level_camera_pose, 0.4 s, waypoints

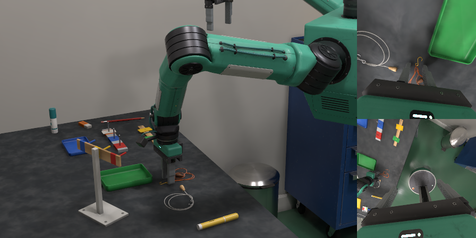R 127 417 1976, 0 100 0, 56 0 83, 110. L -52 821 1647, -1 100 0, -43 -1 90, 32. Camera 1660, -1 36 93, 100 2 0
R532604744500600500556500583110 L487705662499600500457499590032

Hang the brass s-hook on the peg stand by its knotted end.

L487707662499600500457499590032
